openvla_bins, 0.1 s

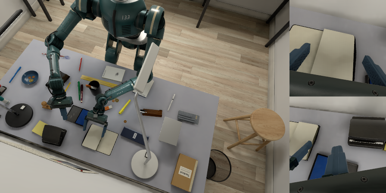R -462 122 1010, 4 92 40, -99 8 -9, 0. L -308 213 1052, -28 93 22, -95 -31 11, 110. Base. Camera 1111, 5 -42 -91

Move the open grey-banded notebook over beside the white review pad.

128 128 128 128 128 128 0 126 134 132 128 129 127 254 128 128 128
